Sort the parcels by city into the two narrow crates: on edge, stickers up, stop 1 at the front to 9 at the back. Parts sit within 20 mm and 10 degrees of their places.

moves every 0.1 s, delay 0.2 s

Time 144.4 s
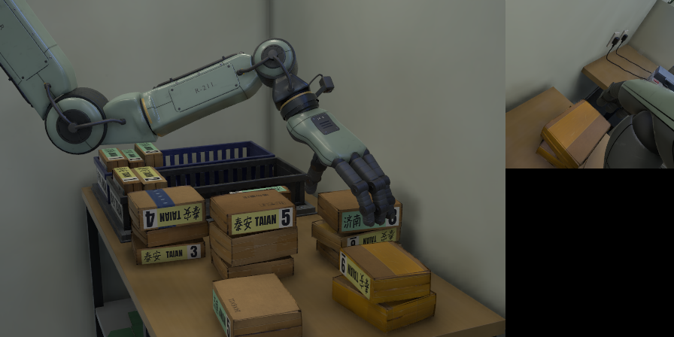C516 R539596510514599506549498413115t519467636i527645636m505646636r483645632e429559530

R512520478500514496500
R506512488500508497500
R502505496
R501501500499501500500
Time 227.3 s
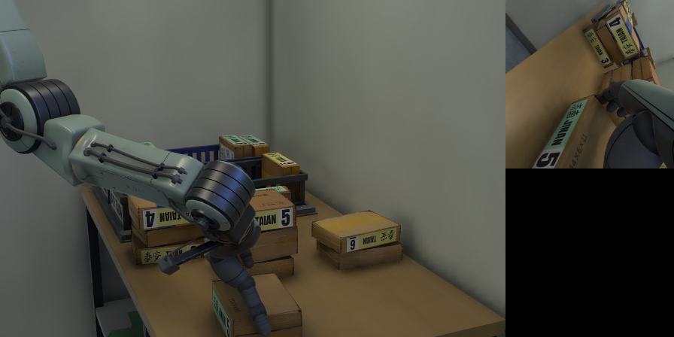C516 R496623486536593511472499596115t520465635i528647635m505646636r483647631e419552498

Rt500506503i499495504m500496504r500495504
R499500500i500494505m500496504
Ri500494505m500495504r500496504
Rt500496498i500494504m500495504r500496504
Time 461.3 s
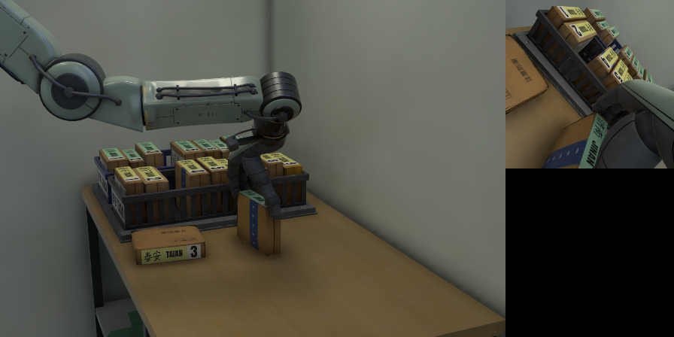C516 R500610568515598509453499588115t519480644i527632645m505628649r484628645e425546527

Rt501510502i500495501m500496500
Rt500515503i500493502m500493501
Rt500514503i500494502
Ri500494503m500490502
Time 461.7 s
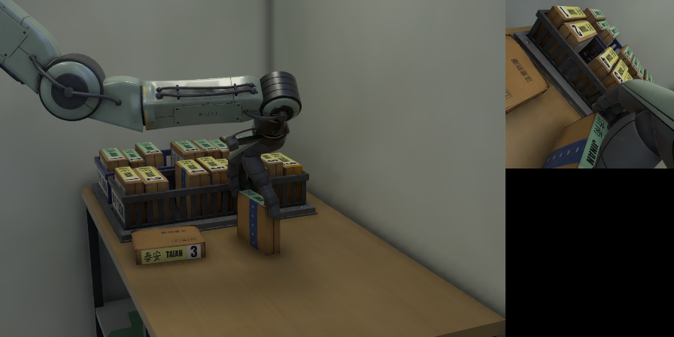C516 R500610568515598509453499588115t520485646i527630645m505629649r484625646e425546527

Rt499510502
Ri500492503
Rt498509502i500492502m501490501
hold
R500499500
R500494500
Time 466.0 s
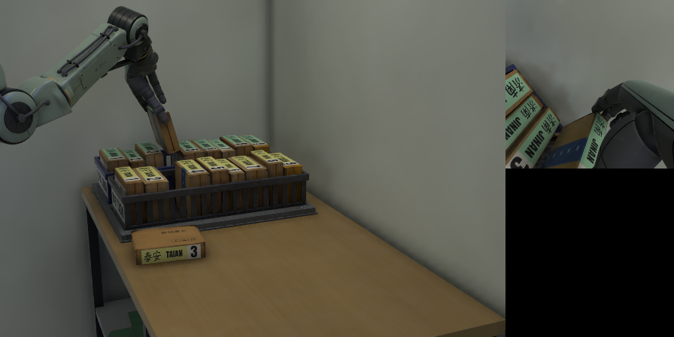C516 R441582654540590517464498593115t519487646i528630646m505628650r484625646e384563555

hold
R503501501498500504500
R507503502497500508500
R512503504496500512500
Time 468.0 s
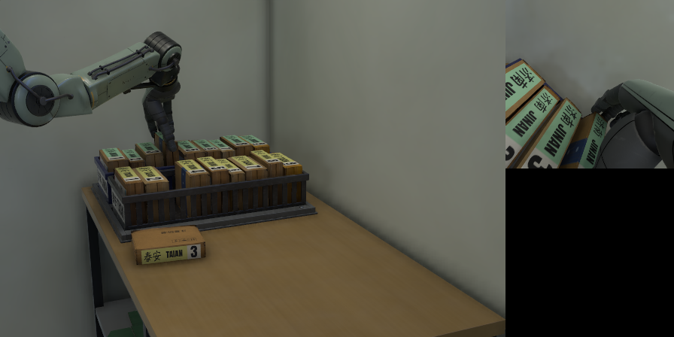C516 R444603658518598509464498593115t519486646i528629646m505627650r484625646e393556562

R500506499
hold
R500501499
hold
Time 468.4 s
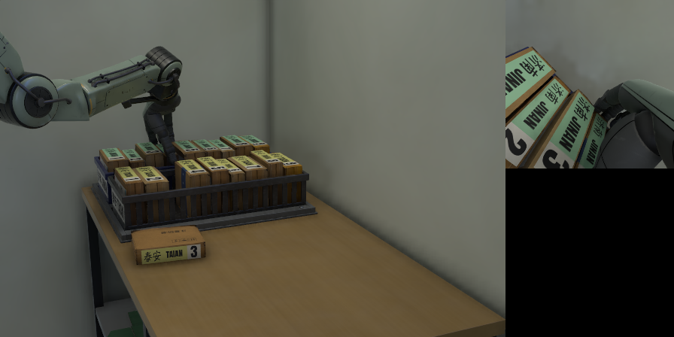C516 R444607658518598510464498593115t519486646i528629646m505628650r484625646e393557562

hold
Rt500504501i499496501m501494501
R500500500t500499500i500499500m500499500
R500499500i500501500m500501500r500501500
R500498500t500500499i500501499m500501499
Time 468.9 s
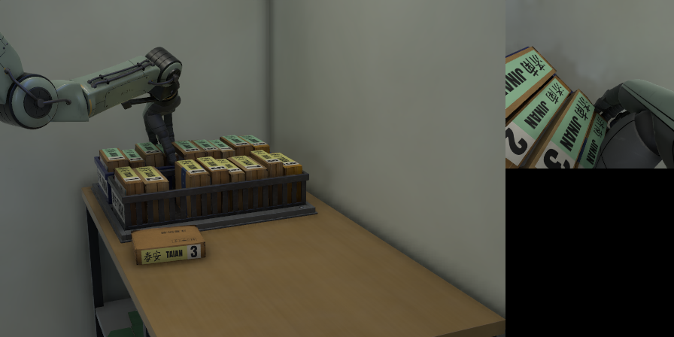C516 R444607658518598510464497593115t519485646i527629646m505628650r484625646e393557561

Rt500499499r500502499
R500497500i500500499m500500499r500502499
Rt499495497i500505497m500505497r500506497
Rt498492495i500509495m500509493r500508495
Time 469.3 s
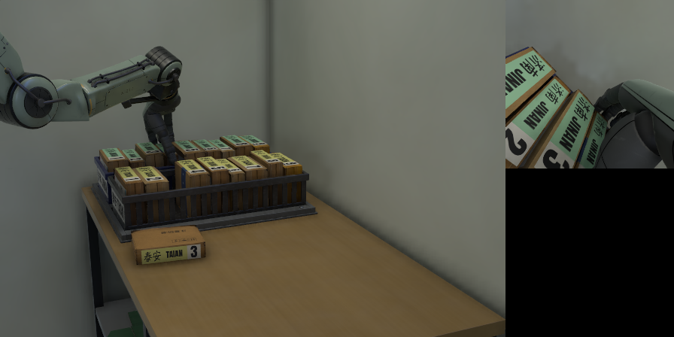C516 R444607658518598509464498593115t520483645i527631645m505630649r484627645e393557562

Rt500493496i500507496m500507495r500508495
Rt501497499i500502499m500503498
R500499500t501500500i500499501r500503498
R500494500i500498502m500499500
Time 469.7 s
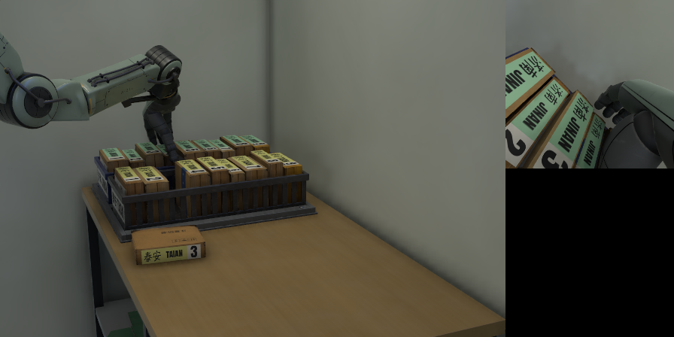C516 R444606658518598509464498593115t519476641i527638641m505638643r484637639e393557562

R500487498500501500500
R501478491499505501500
R502474480499509503500
R504481464499517505500
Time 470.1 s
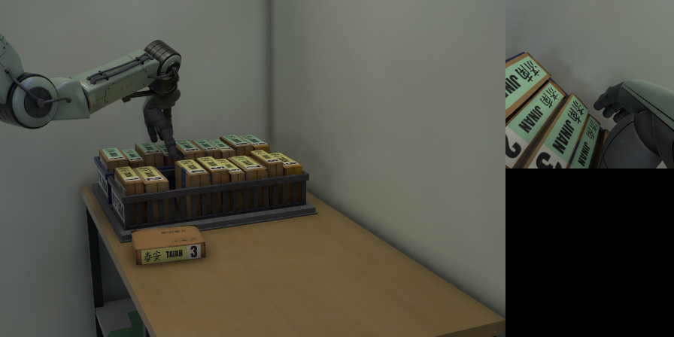C516 R444599655518598508469498595115t519476641i527637642m505637643r484638639e392557561

R506490450499524506500t500497499i500502499m500503499r500502498
R507497442499527507500t498495498i500504497m500505497r500504497
R507499439500528507500t500498499i500502499m500502499r500502499
R507501438500529507500t498497498i500504497m500503497r500504497
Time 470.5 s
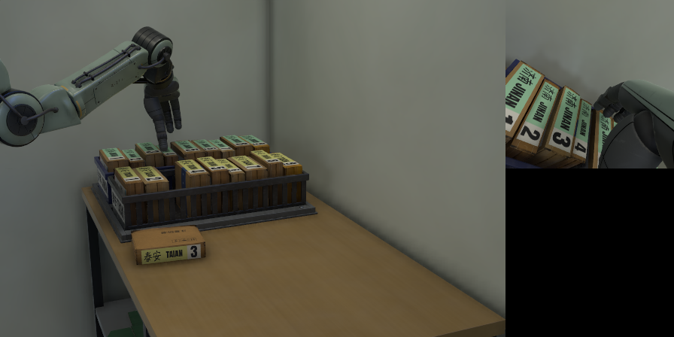C516 R447595633510599502505497600115t518473640i528639641m505640641r483640636e386565548

R507501438501529507500t498495497i500505496m500505496r500505496
R507501438501529507500t499495497
R507502437502529507500t502496498m500503498
R507505437503529506500
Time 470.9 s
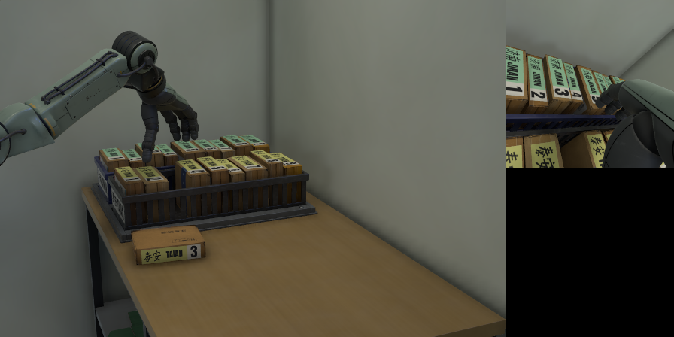C516 R450595609502600503543497590115t517469637i528644637m505645638r483645633e375571533

R507511437503529506500
R506523437504528506500
R506535437505528504500
R505542439505528503500
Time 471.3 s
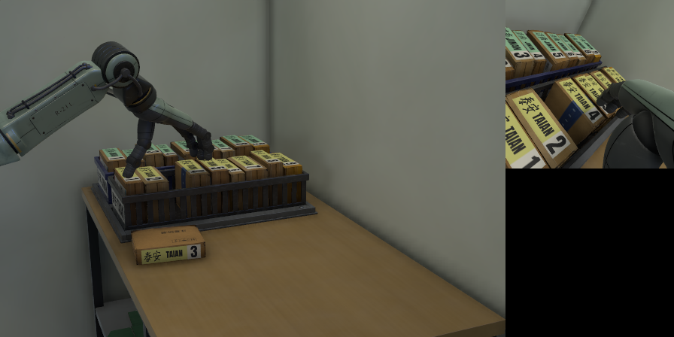C516 R454602578494599512581498559115t519467636i528645636m505645637r483646632e362574522

R504541444504526503500
R503532458503519502500
R502521474501512500500
R501511488500506500500
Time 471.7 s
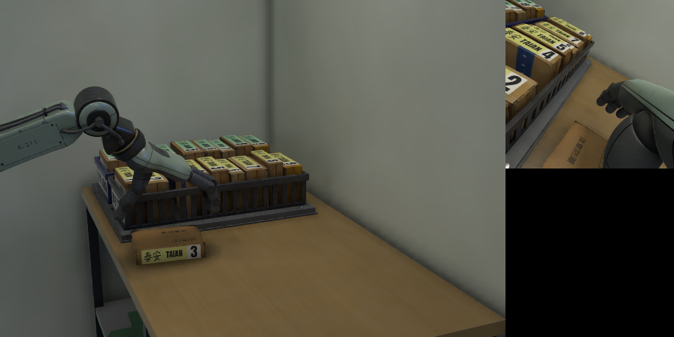C516 R456616559495598520595498531115t519467636i528645636m505645637r483646632e348575517

hold
hold
hold
R500504500
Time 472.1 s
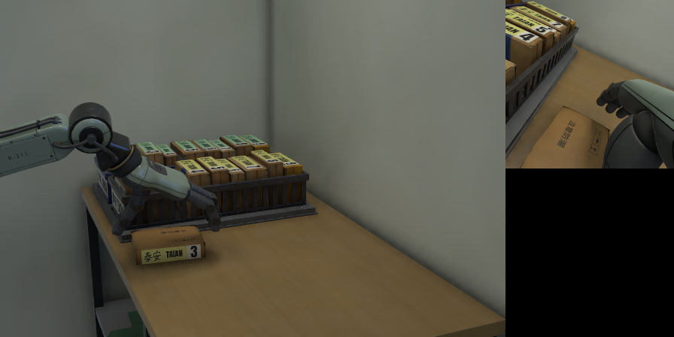C516 R456618556496598521597498526115t519467636i528645636m505645637r483646632e346574517

R501508501
R500515503
R500519504499501499500
R500516504
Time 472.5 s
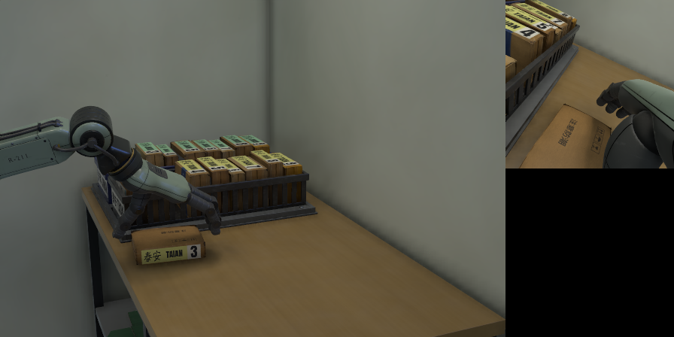C516 R456623557496598521597498525115t519467636i528645636m505645637r483646632e346574517

R500510502
R500505501
hold
hold
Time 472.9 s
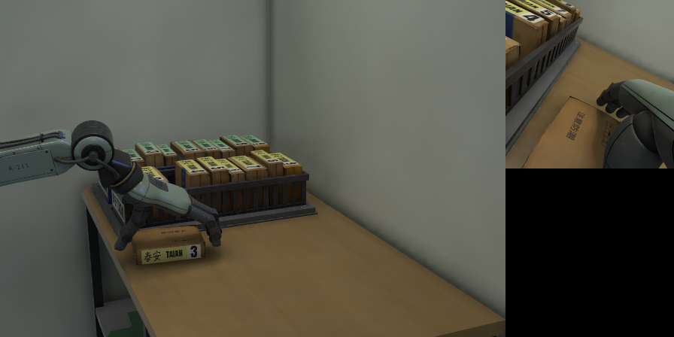C516 R456627558497598520597498525115t519467636i528645636m505645637r483646632e346574516

Rt500502501i500497502m500497502r500498501
Rt500506502i500494504m500494504r500495504
Ri500494504
Rt500504502i500495504m500495504r500496504
Rt500504502i500496503m500495503r500495504
Rt500503502i500495503m500495503r500495504
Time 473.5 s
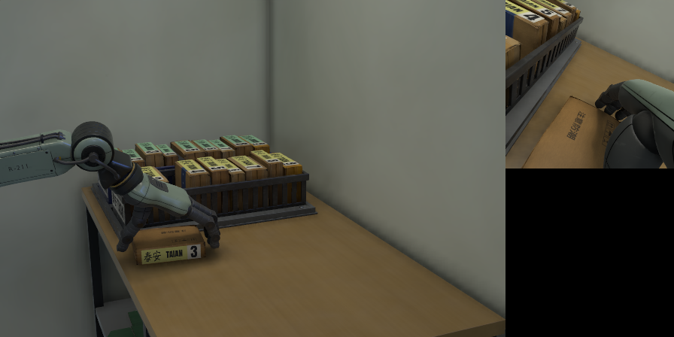C516 R456627558497598520597498525115t519473639i527638641m505639642r483641637e346574516

Rt500503502i500494504m500495504r500494504
Rt500502502i500499500m500496503r500494503
Rt500503502i500501499m500495503r500494503
Rt500499500m500494503r500494503
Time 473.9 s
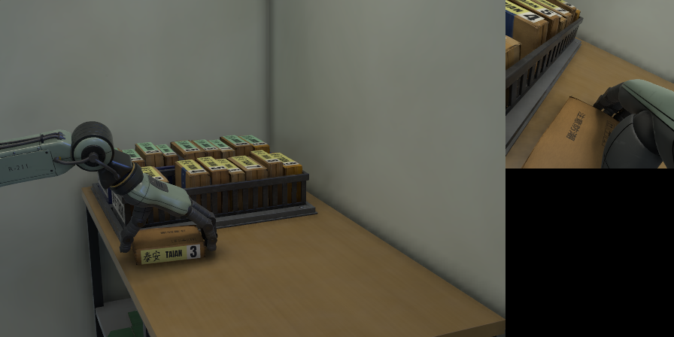C516 R456627558497598520597498525115t519476641i527634644m505634646r484635641e346574516

Rt500497498m500498501
Rt500505501i500498501r501500500
Rt500513504i500495502m500499499r501500500
Rt500515505i500493503m500496500r500498501
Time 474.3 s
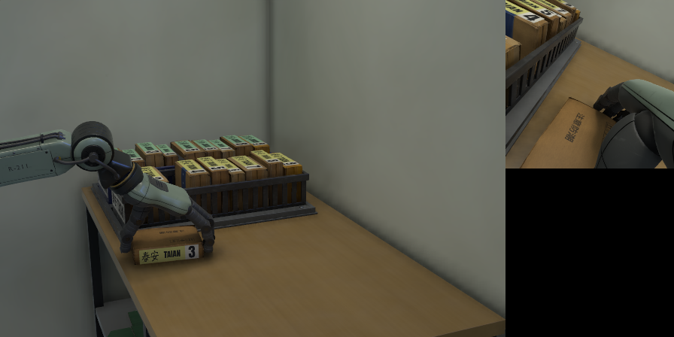C516 R457627558497598520597497525115t520475641i527635643m505630648r484629644e346574516

Rm500494500r500495501
Rt499508502i500493502m500492501r500494502
hold
Rt498507502
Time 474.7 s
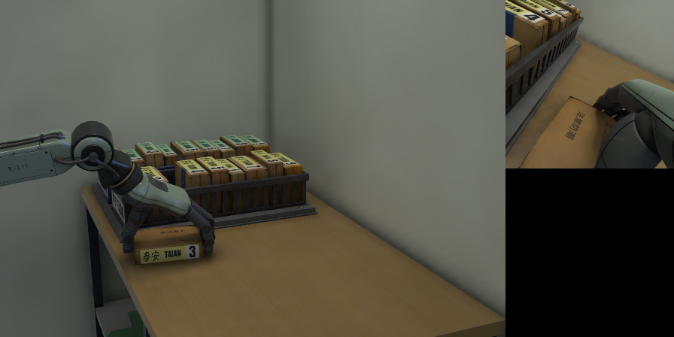C516 R456627558497598520597498525115t521482644i527632644m505631647r484630643e346574516

Rt497507501i500495502
R500500500
R500494500
R501486500
R503474500498498499500
R506466499495495499500
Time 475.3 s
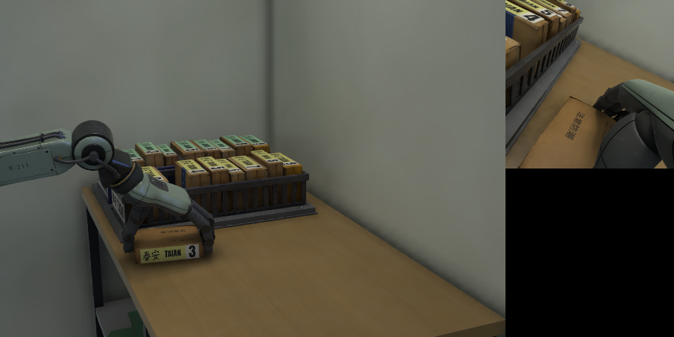C516 R456625558497598520597498525115t521483644i527632644m505630647r484630644e346574517

R513469498489489497500t496506501r501494502
R519478497484484495500
R523488496482481493500
R524496496482480491500
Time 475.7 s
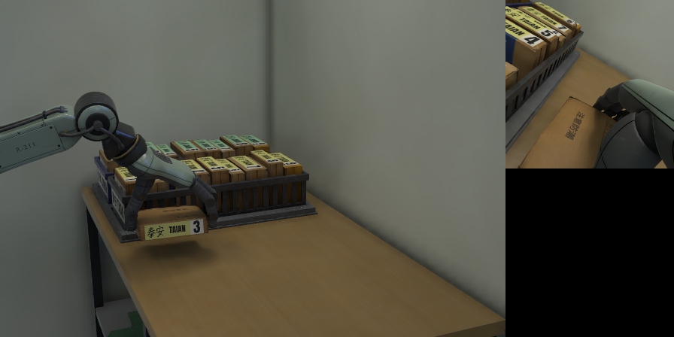C516 R461613557500600508593497537115t520482644i527632644m505630647r484630644e354575518

R523499495482479489500t496505501m501492502
R523500494482479487500
R522501494484479486500
R522501494485479485500
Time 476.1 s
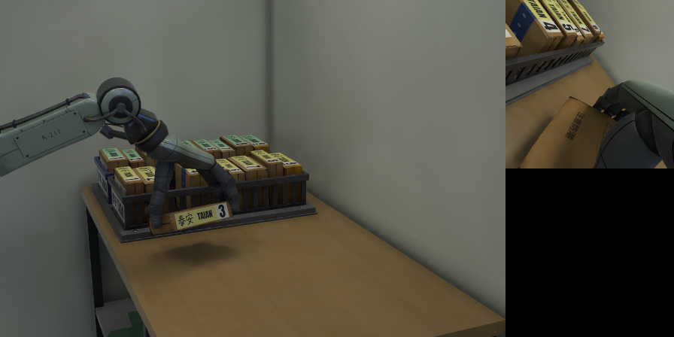C516 R473611553520596480574499567115t520482644i527632644m505630648r484630644e362574520

R522500493486480483500
R521501492488480483500
R518501492491481484500
R516502492493483485500
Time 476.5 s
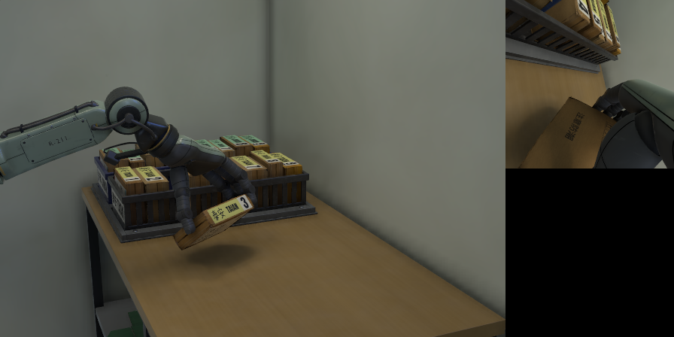C516 R483611551547584472552500585115t520482644i528631644m505630648r484630644e362574520

R516502493494485485500
R515502494495486486500
R513502494495487487500
R513501493496487488500
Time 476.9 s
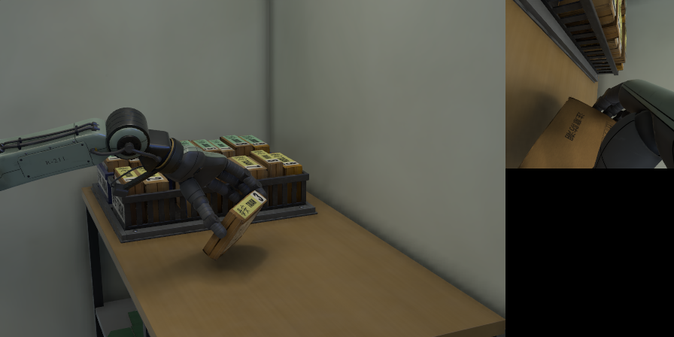C516 R492611548571568479529499596115t520482644i528631644m505630648r484630644e361574519

R513501493497488488500r500493502
R513501493498488488500
R513502494498488488500
R514502494499488488500
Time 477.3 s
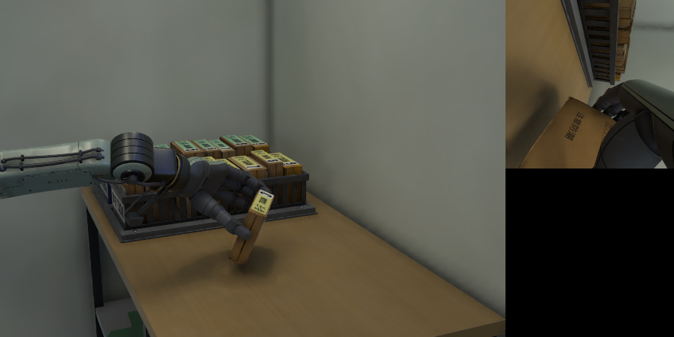C516 R499611545586550494507500600115t520481644i528631644m505630648r484629644e365574518

R514503493500488488500
R512503494500489489500
R507502497499494493500
R503501499
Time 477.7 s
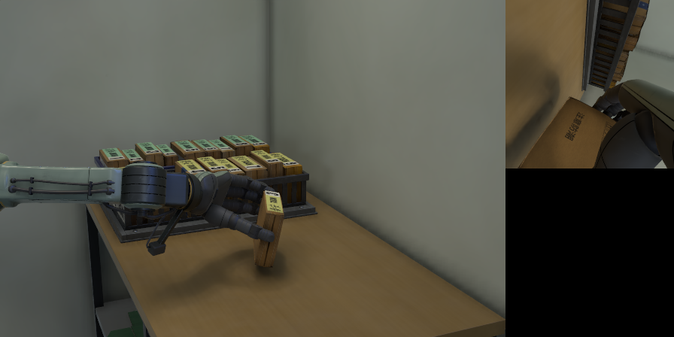C516 R506612543594534510489500599115t520481644i528631644m505630648r484629644e373573516

R500501500500500500500
hold
hold
R499502500
